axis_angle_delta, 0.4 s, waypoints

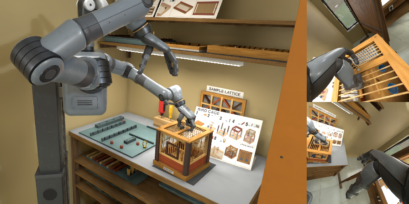R 301 -241 1440, 0 0 -100, 100 0 0, 96, tips 17 -13 122, 29 106 123, 6 107 125, -18 107 121. L 571 105 1055, -1 -1 -100, -70 72 0, 17, tips 17 -23 108, 26 -70 109, 6 -43 70, -13 -40 62. Camera 94 -1092 1588, 22 93 -29, 98 -21 6

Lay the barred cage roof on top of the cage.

right position: 0.0 0.0 0.0; rotation: -0.14 0.15 0.98 0.1; thumb: 0.0 0.0 0.0; index: 0.0 0.0 0.0; middle: 0.0 0.0 0.0; ring: 0.0 0.0 0.0
left position: 0.0 0.0 2.6; gripper: 0.9; thumb: 0.1 -0.7 -0.2; index: 0.0 0.6 -0.2; middle: 0.0 0.0 0.2; ring: 0.0 0.0 0.2
